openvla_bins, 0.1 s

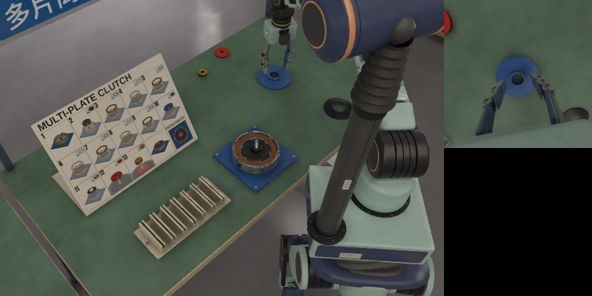R 191 -293 1622, -1 64 77, 96 -22 19, 65. Base. Camera 1130, 0 -63 -78

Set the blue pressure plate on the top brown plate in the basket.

128 131 131 128 128 128 121 128 128 128
